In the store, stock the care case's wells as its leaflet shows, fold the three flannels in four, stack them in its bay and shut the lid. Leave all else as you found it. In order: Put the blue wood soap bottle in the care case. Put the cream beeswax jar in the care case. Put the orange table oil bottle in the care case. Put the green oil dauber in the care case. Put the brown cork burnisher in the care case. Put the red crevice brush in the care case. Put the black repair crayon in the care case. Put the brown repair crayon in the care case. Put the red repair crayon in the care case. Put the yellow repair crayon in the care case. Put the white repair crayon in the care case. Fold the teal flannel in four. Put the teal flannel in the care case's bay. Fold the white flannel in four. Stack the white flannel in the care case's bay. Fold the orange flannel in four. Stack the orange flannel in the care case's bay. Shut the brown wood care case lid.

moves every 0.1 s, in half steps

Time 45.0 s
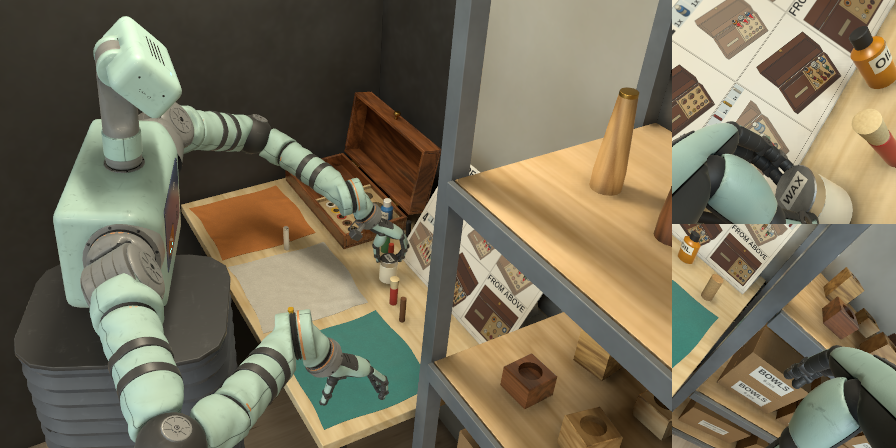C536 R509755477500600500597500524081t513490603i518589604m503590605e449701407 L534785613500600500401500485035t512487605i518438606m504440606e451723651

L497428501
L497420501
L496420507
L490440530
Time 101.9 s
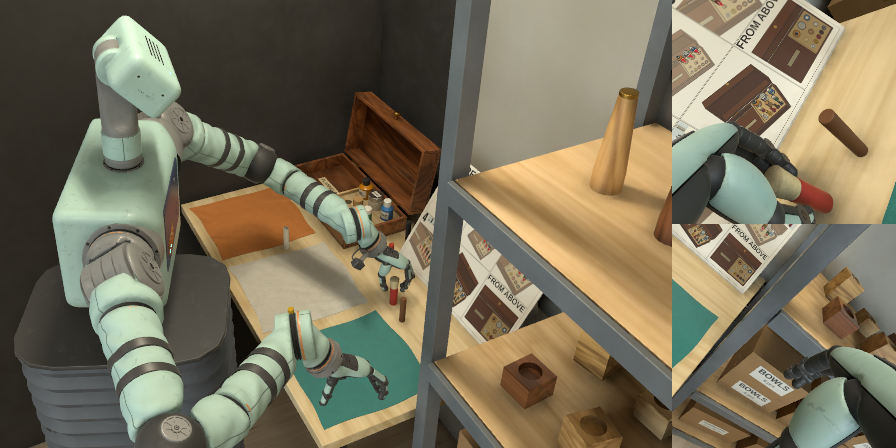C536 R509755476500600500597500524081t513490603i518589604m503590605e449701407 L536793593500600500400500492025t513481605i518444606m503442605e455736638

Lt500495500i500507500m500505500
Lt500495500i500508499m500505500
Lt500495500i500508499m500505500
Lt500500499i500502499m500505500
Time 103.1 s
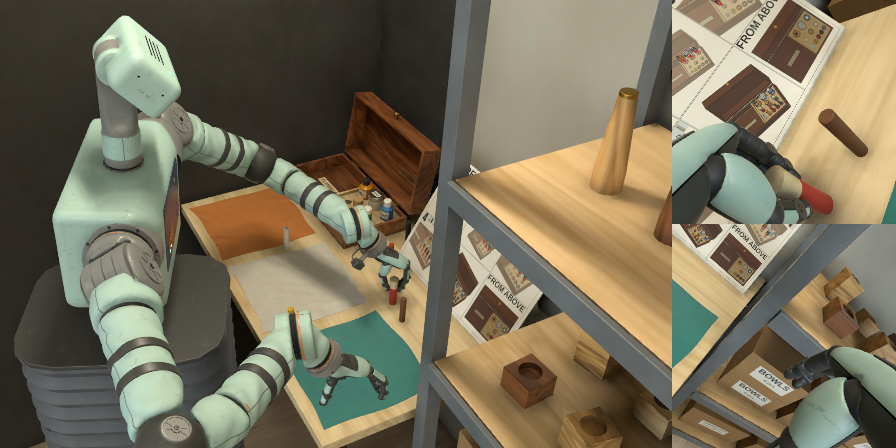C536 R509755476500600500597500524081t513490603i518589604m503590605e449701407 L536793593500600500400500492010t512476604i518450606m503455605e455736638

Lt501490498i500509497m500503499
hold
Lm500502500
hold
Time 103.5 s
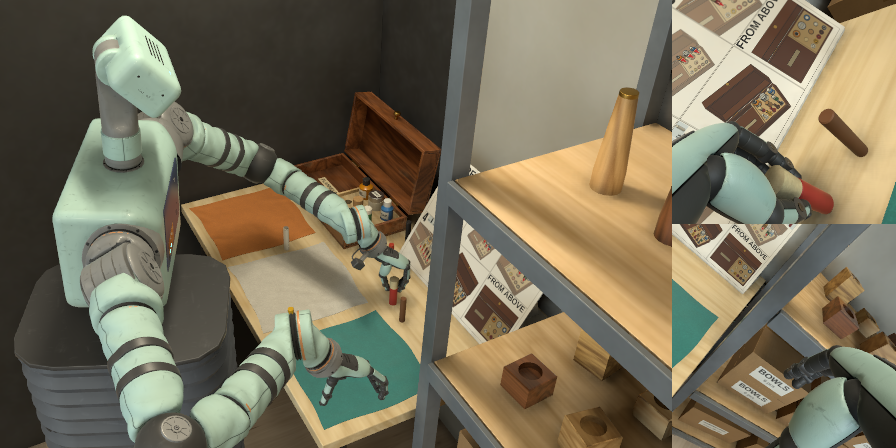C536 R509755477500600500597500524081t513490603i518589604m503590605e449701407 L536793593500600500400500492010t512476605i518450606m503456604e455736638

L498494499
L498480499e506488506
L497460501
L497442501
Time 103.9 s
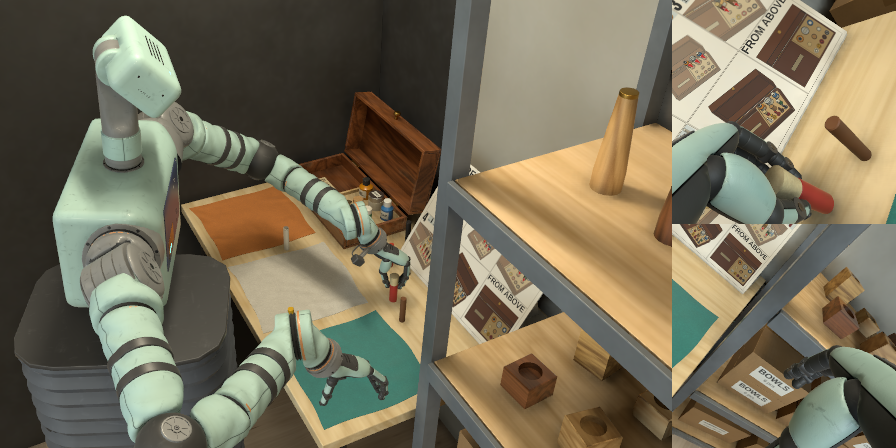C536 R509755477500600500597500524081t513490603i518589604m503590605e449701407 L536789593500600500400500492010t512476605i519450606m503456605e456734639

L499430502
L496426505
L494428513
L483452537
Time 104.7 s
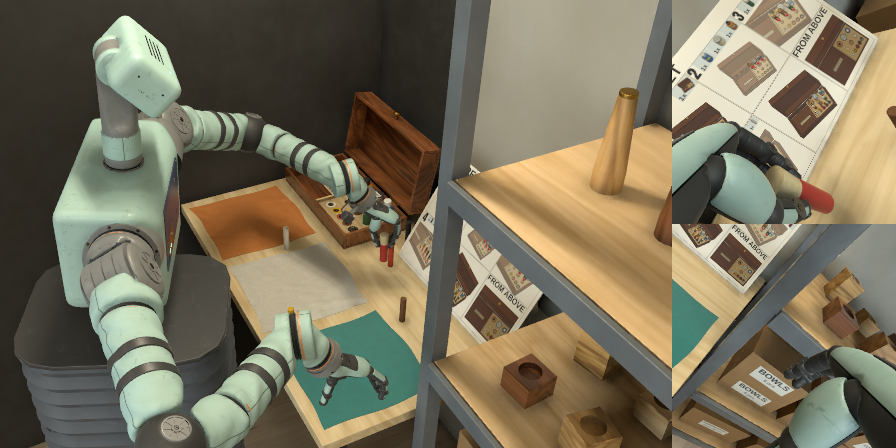C536 R509755477500600500597500524081t513490603i518589604m503590605e449701407 L529771609500600500400500490010t512476605i518451606m504456605e448723654

L467500571500498500500e455466540
L469498572500498500500e456464536
L469498574
L467498571499498502500
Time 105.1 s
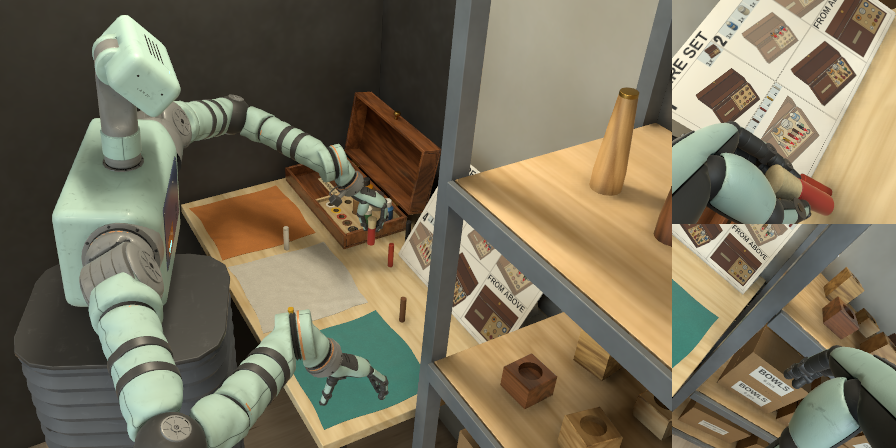C536 R509755477500600500597500524081t513490603i518589604m503590605e449701407 L523771625500600500401500489010t512476604i518450606m504456605e437716662

L467496571502496501500t502489497i500511496
L469496572
L467498571500498500500
L467498571
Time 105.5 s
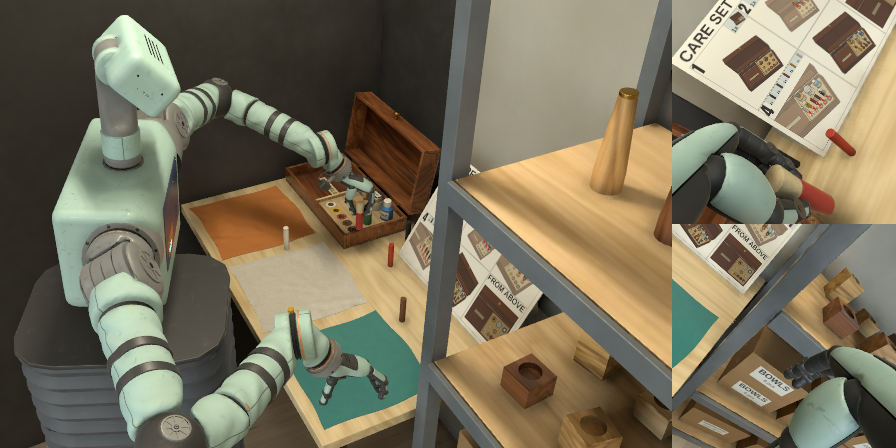C536 R509755477500600500597500524081t513490603i518589604m503590605e449701407 L516771641500600500401500487010t512476604i519451606m504456605e427708667

L469496572500498500500
L473496573500496500500
L477498574
L483498575502496501500
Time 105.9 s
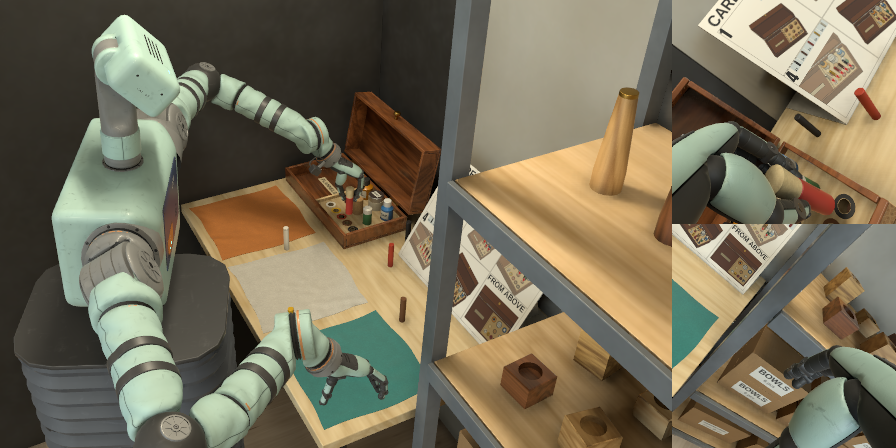C536 R509755477500600500597500524081t513490603i518589604m503590605e449701407 L510771657500600499401500486010t512476604i519451606m504456605e420699670

L487496576502496501500
L493496578500496500500t503488497
L497498577500494500500t503487496i498512495
L498498575502494501500t503486496
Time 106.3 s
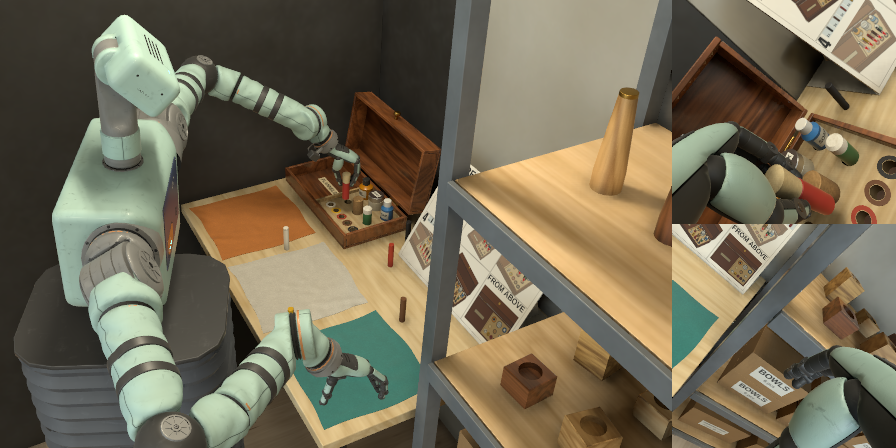C536 R509755477500600500597500524081t513490603i518589604m503590605e449701407 L509772675500600500402500482010t512476604i519451606m504456605e419696670

L499502571
L502520551500498500500
L505538529
L506538513503498499500
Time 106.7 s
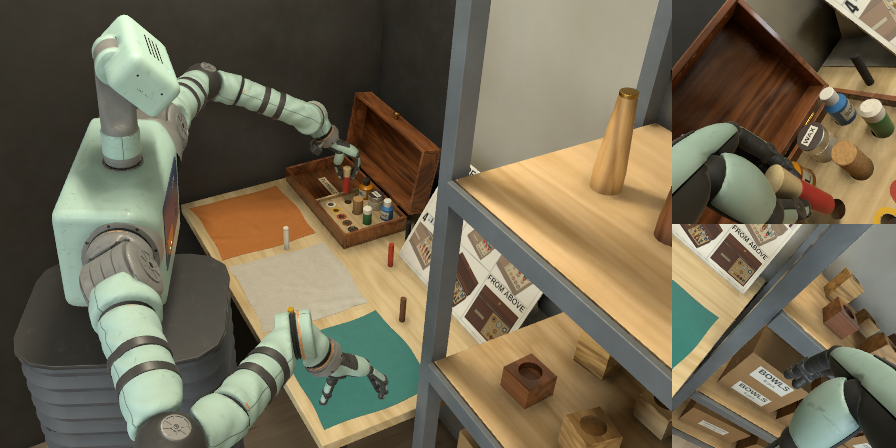C536 R509755477500600500597500524081t513490603i518589604m503590605e449701407 L509776687500600499402499480010t512476604i518451606m504456605e422701669

L505528504
L501514498t503488497
L499502497500500500500t503490497i499510496m500500501
hold
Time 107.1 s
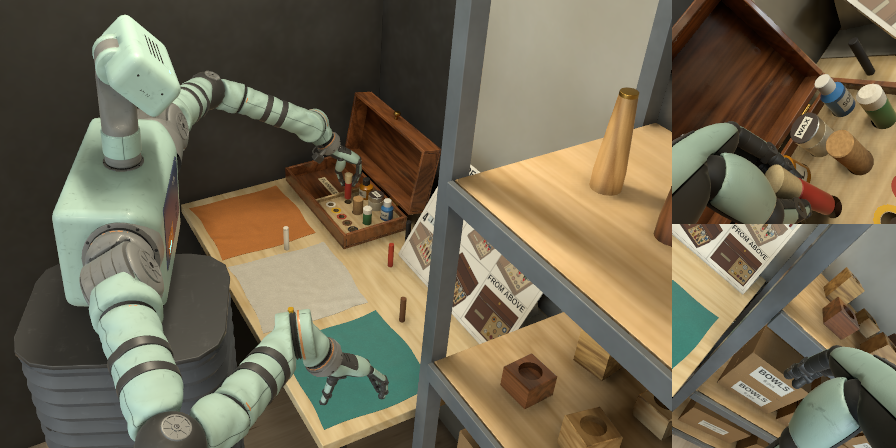C536 R509755477500600500597500524081t513490603i518589604m503590605e449701407 L510781687500600500402500479010t513476604i518451606m504456605e423705669

hold
hold
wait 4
L499498497
L498502499
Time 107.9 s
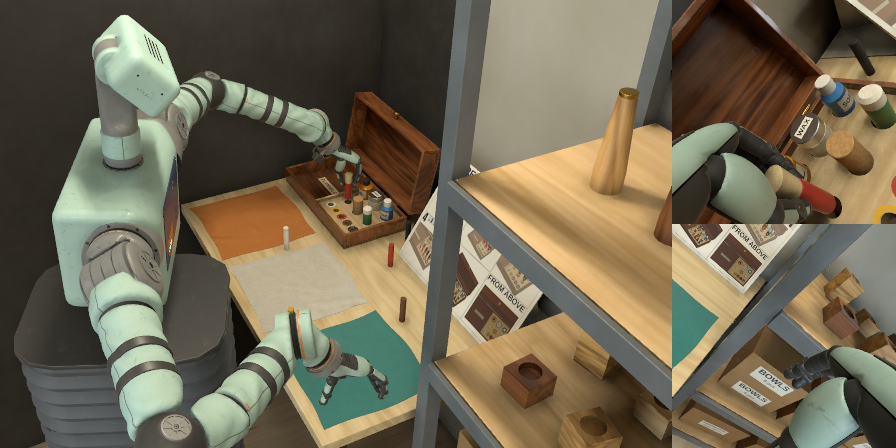C536 R509755477500600500597500524081t513490603i518589604m503590605e449701407 L510781687500600500402500479010t513476604i519451606m504455606e423705669

L497504501
L499506502498500499500
L500504500
L498502499
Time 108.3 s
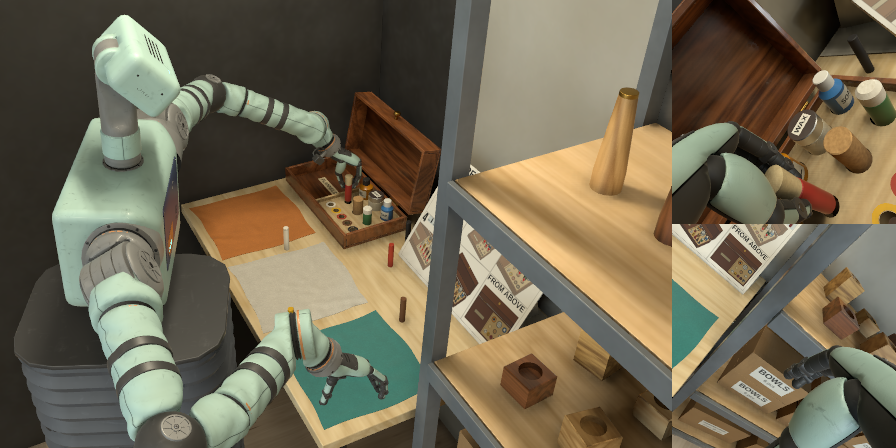C536 R509755477500600500597500524081t513490603i518589604m503590605e449701407 L510783687500600499402500479010t513476604i519451606m504455606e423707668

L498502499
L498502499
L499500497
L499500497
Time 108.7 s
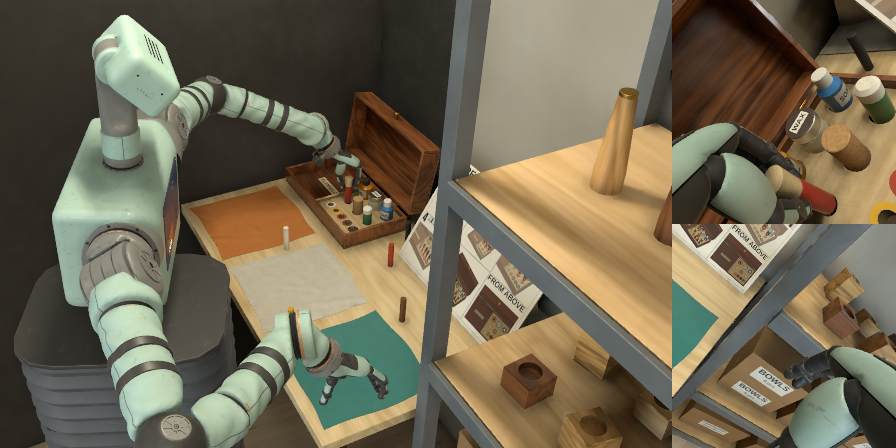C536 R509755477500600500597500524081t513490603i518589604m503590605e449701407 L510784688500600499402500479010t513476604i519451606m504455606e424708668

L498502499
L498502499
L498502499
L498504499
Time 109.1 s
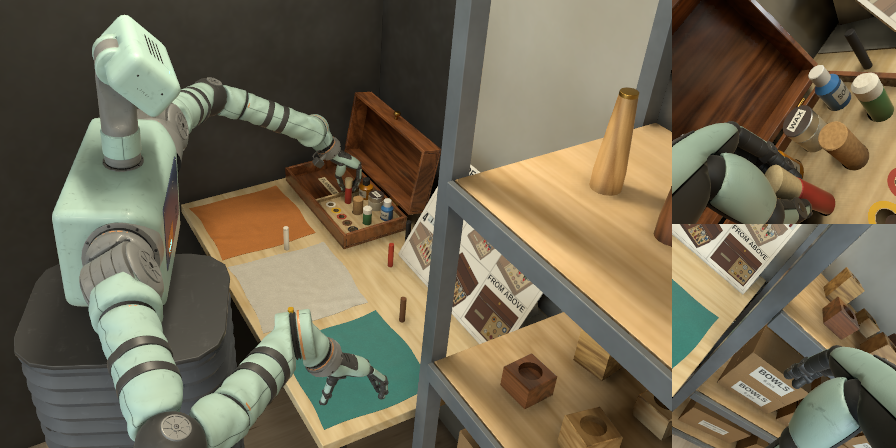C536 R509755477500600500597500524081t513490603i518589604m503590605e449701407 L510785688500600499402500479010t513476604i519451606m504455606e424709668

L499506497
L499508497
L498508499
L498506499
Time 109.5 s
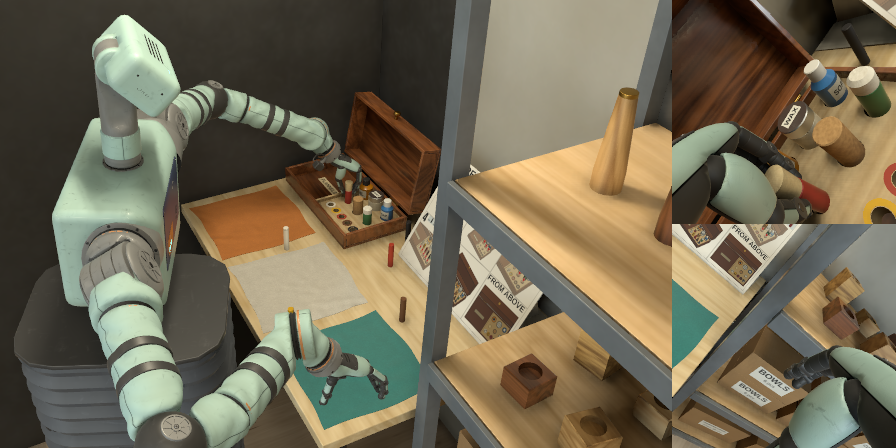C536 R509755477500600500597500524081t513490603i518589604m503590605e449701407 L510788687500600499402500479010t513476604i519451606m504455606e424711667

L498506499t502490498m500501499
L498504499
L497502497
L497500497
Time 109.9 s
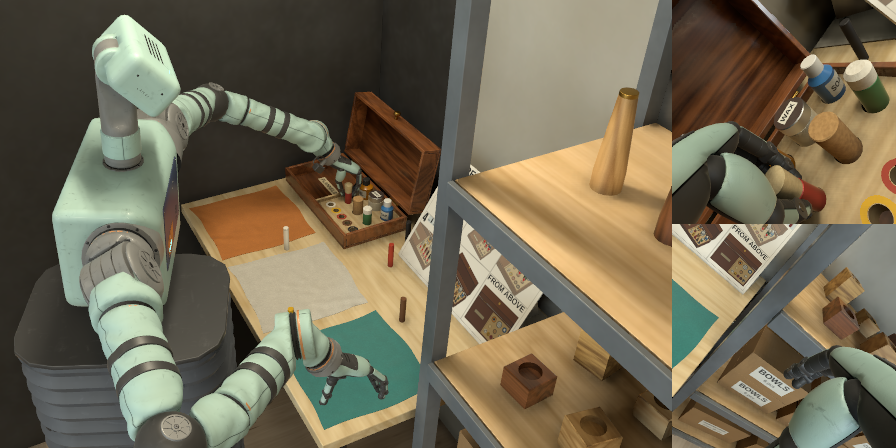C536 R509755477500600500597500524081t513490603i518589604m503590605e449701407 L510789687500600499402500479010t513476605i519451606m504455605e425712667

L498500499
L498502499
L499502497
L498500499
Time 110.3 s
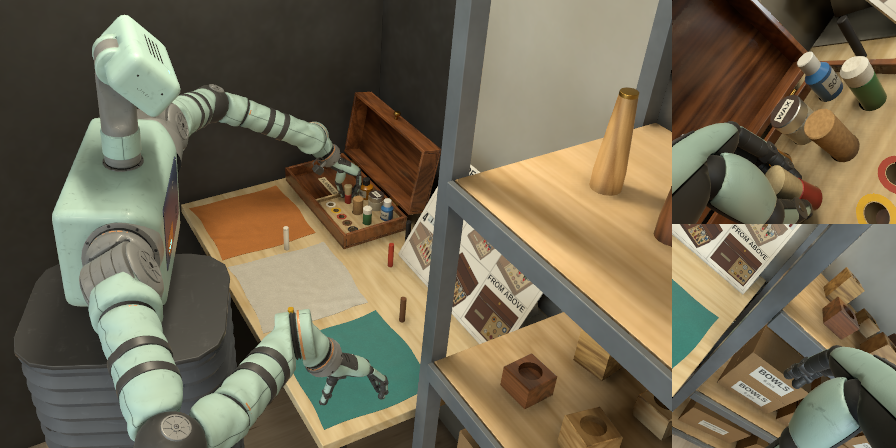C536 R509755477500600500597500524081t513490603i518589604m503590605e449701407 L510790687500600499402500479010t513476605i519451606m504455605e425713666

L498500499
hold
hold
Lt501491498i499508498
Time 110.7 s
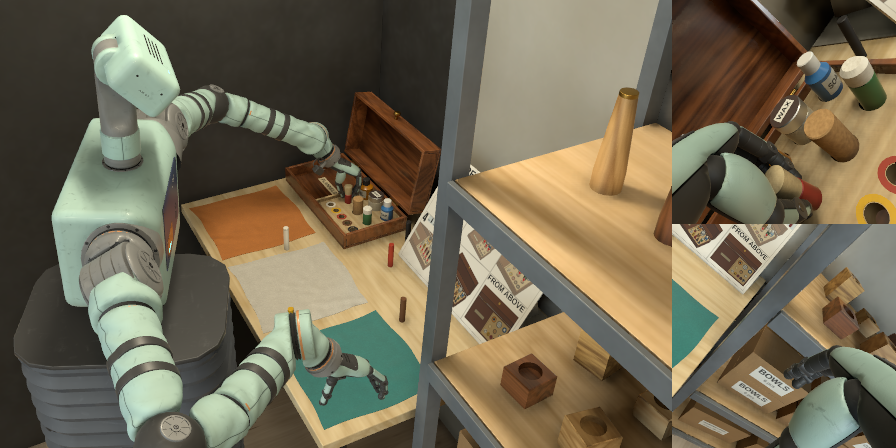C536 R509755477500600500597500524081t513490603i518589604m503590605e449701407 L510791687500600499402500479010t513476605i519451605m504456605e425713666

Lt500497499i499503499
Lt500501500i500499500m500499500
Lt500502500m500498500
Lt500502500i500498500m500497500
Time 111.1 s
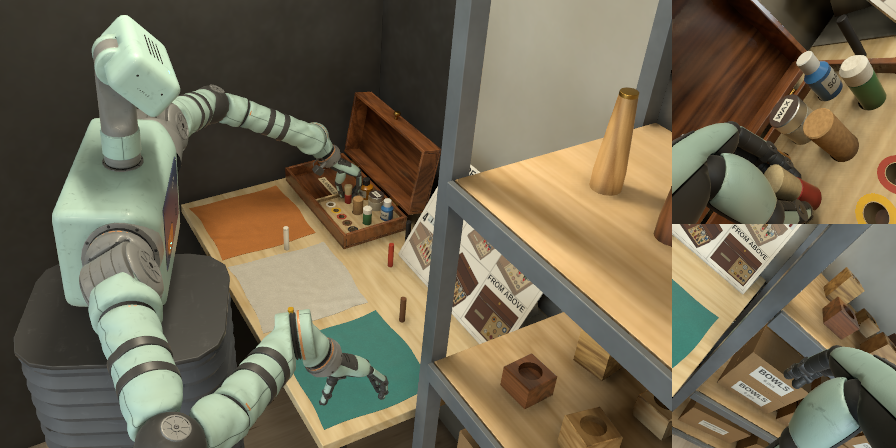C536 R509755477500600500597500524081t513490603i518589604m503590605e449701407 L510791687500600499402500479013t512478605i519449606m504454605e425713666

Lt500502500i500498500m500497500
Lt501504500i500494500m500494500
Lt501502500m500491500
Lt500499500i499497500
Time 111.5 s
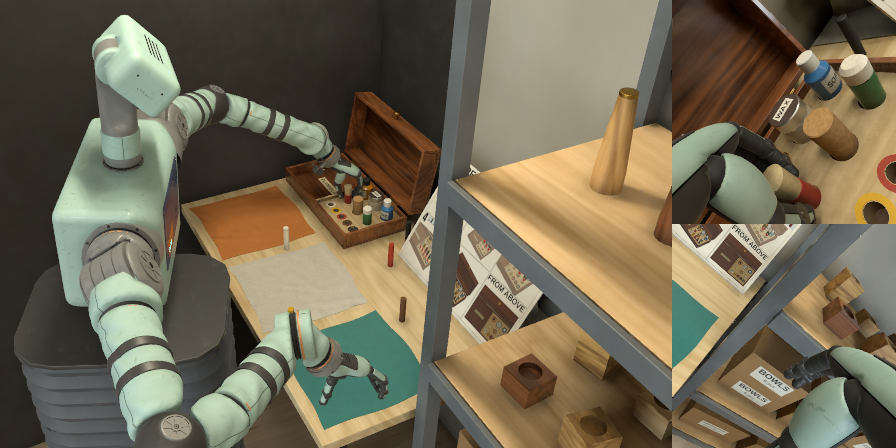C536 R509755477500600500597500524081t513490603i518589604m503590605e449701407 L510791687500600499402500479022t513481605i519444606m504448605e425713666

Lt500497500
Lm500496501
Lt500498500
Lm499497501
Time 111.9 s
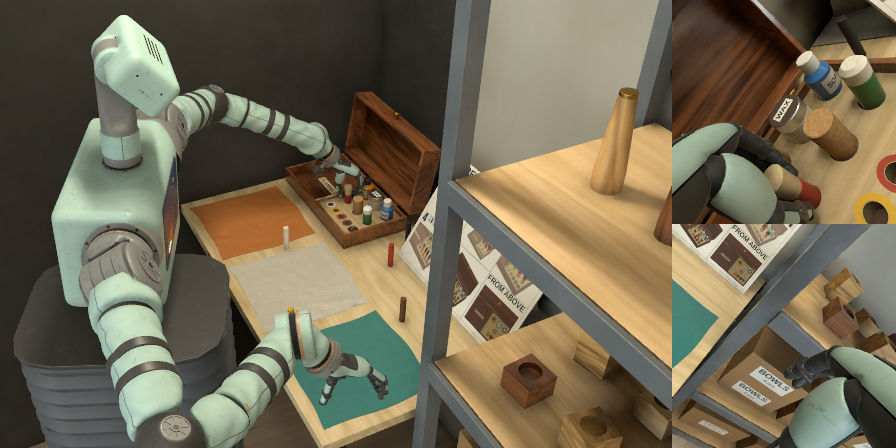C536 R509755477500600500597500524081t513490603i518589604m503590605e449701407 L510791687500600499402500479021t513478605i518444606m504445605e425713666

Lm499496500
hold
hold
hold
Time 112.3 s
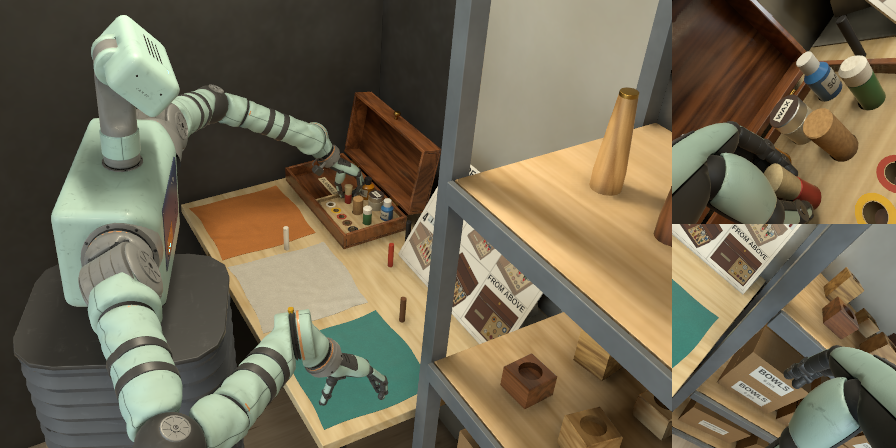C536 R509755477500600500597500524081t513490603i518589604m503590605e449701407 L510791687500600499402500480021t513478605i518444606m503444605e425713666

L500478500t500502500i500497500m499494501
L500458500t500504500i500495500m499491501
L499440496m500495501
L502432488m501500500
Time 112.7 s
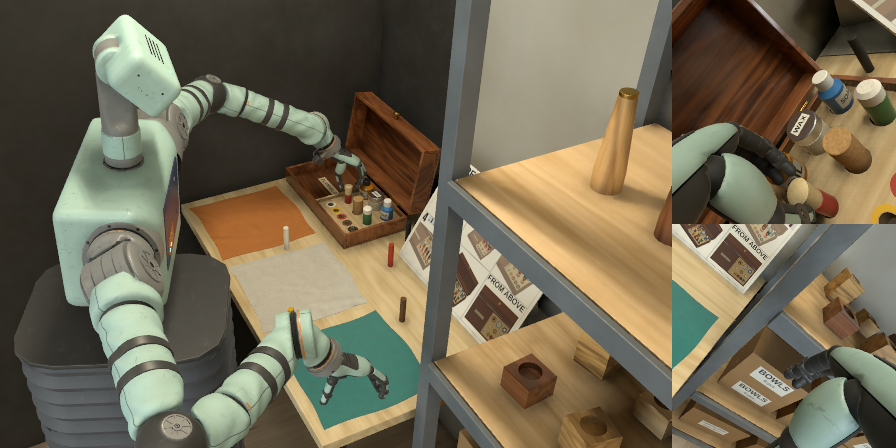C536 R509755477500600500597500524081t513490603i518589604m503590605e449701407 L511781687500600499402500479030t513481605i518440606m503437606e423707668

L514446465
L528470442
L535486429
L536494426
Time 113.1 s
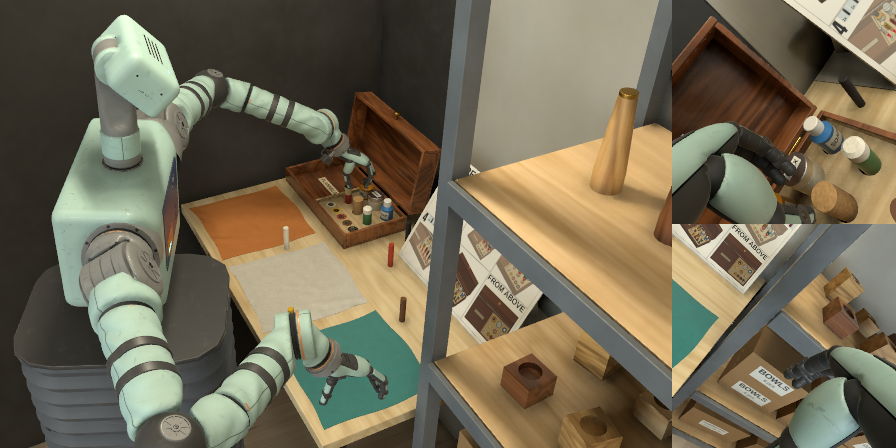C536 R509755477500600500597500524081t513490603i518589604m503590605e449701407 L517776674500600499402500479030t513482605i518439606m504439606e425704668

L537496424
L536496426
L536498426
L536498426
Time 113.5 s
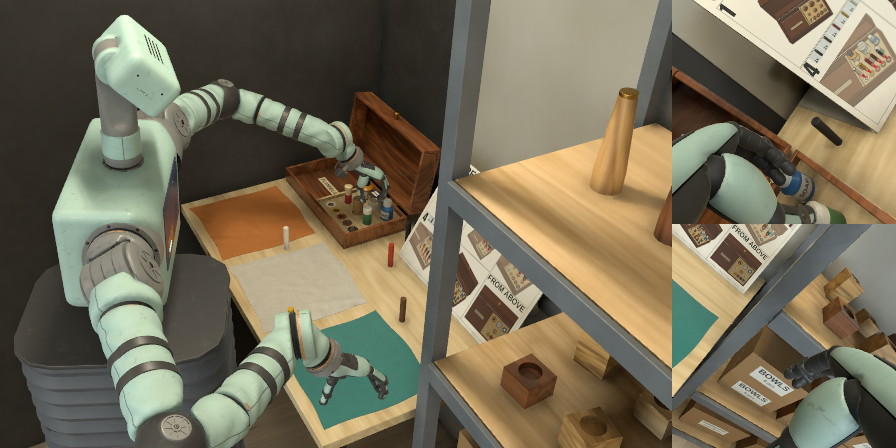C536 R509755477500600500597500524081t513490603i518589604m503590605e449701407 L526776658500600499402500479030t513482605i518439606m504439606e432709666

L543496430500498500500
L552496442500494500500
L563498471500488500500
L572500499500480500500
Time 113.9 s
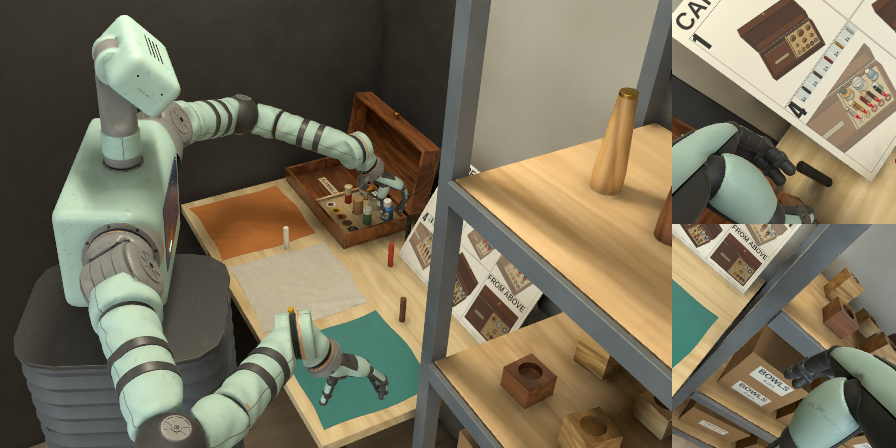C536 R509755477500600500597500524081t513490603i518589604m503590605e449701407 L538776649499600499404499472030t513482605i518439606m504439606e443716659

L569510515503478499500
L558522522503480499500
L532540517
L510552508501496498500
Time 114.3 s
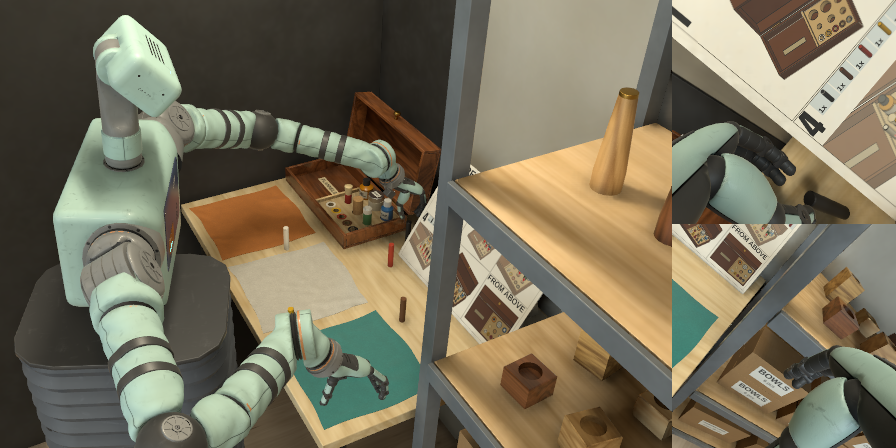C536 R509755477500600500597500524081t513490603i518589604m503590605e449701407 L549783652499600500408499462030t513482605i518439606m504439606e455721650

L499546504
L496532501
L496516501
hold
